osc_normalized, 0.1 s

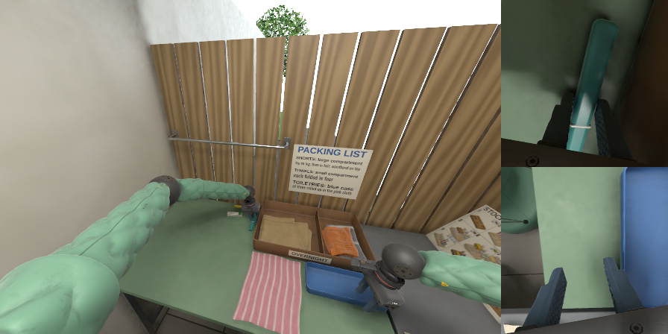R 524 -266 188, -3 18 -98, 98 17 0, 42. L 948 204 19, -1 -17 -98, -1 -98 17, 25. Base. Camera 155 20 822, 86 22 -46, 25 -97 0

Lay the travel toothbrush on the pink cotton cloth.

[0.000, 0.000, 0.000, 0.000, 0.000, 0.000, 0.24, -0.005, -0.001, 0.004, -0.012, -0.001, 0.000, 0.61, 0.000, 0.000, 0.000]
